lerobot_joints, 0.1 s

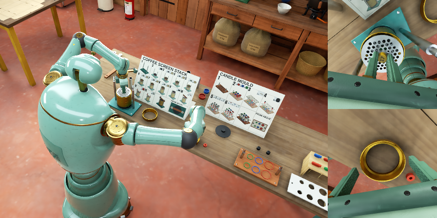R joints 113 62 -122 92 -108 81 -54, 510 -410 42, 0 -1 -100, 85 -53 0, 110. L joints 119 29 -107 115 127 -91 74, 433 96 142, 1 0 -100, -57 -82 -1, 19. Torso joints 257. Base. Camera -372 -812 1290, 55 39 -74, 64 -77 7
{"right_j1.pos": 113.0, "right_j2.pos": 61.8, "right_j3.pos": -122.2, "right_j4.pos": 91.6, "right_j5.pos": -108.3, "right_j6.pos": 81.1, "right_j7.pos": -53.9, "right_grip.pos": 100, "left_j1.pos": 119.0, "left_j2.pos": 29.2, "left_j3.pos": -107.5, "left_j4.pos": 115.1, "left_j5.pos": 127.1, "left_j6.pos": -90.7, "left_j7.pos": 74.2, "left_grip.pos": 17, "t1.pos": 257.2, "forward.pos": 0.0, "left.pos": 0.0, "turn_left.pos": 0.0}

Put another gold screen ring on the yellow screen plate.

{"right_j1.pos": 110.3, "right_j2.pos": 61.3, "right_j3.pos": -121.9, "right_j4.pos": 90.7, "right_j5.pos": -108.2, "right_j6.pos": 78.4, "right_j7.pos": -52.9, "right_grip.pos": 100, "left_j1.pos": 117.4, "left_j2.pos": 29.1, "left_j3.pos": -108.0, "left_j4.pos": 115.3, "left_j5.pos": 124.5, "left_j6.pos": -89.6, "left_j7.pos": 74.4, "left_grip.pos": 0, "t1.pos": 257.2, "forward.pos": 0.0, "left.pos": 0.1, "turn_left.pos": 0.0}
